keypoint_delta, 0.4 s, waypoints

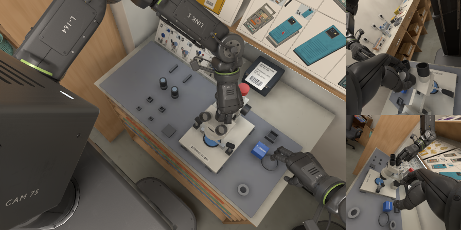R 246 614 128, -11 97 23, -41 -26 87, 45, tips 12 11 104, 20 68 105, 5 68 105, -8 34 55, -18 33 50. L 110 628 293, 0 100 3, -17 -3 99, 25, tips 14 -20 104, 20 -56 105, 5 -58 105, -8 -35 47, -18 -35 42. Base. Camera 883, -4 91 42, 100 5 0

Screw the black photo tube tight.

R500500501499499503502502496t500499500m500500500r500500499l501500499 L501500501501500487498499514t500499500i500500500m500500500r499499500l500500500 B500500500
